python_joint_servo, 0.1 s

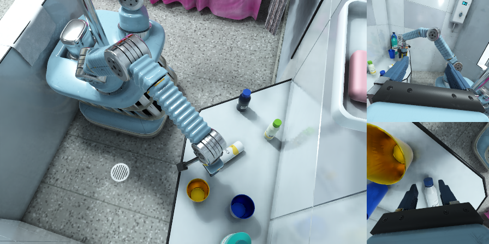R joints -5 38 -41 75 10 64 -81, 567 -428 69, 3 4 -100, -77 64 0, 53. L joints 16 6 10 106 61 95 68, 404 109 367, -17 -98 -7, -99 17 0, 94. Torso joints 190. Camera 585 -676 955, -15 39 -91, 96 29 -3
right.servo_j([-0.091, 0.662, -0.712, 1.317, 0.171, 1.118, -1.418])
right.gripper.move(0.053)
left.servo_j([0.272, 0.110, 0.177, 1.842, 1.064, 1.651, 1.179])
left.gripper.move(0.094)
torso.move(0.190)

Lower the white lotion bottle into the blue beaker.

right.servo_j([-0.069, 0.689, -0.694, 1.348, 0.182, 1.056, -1.427])
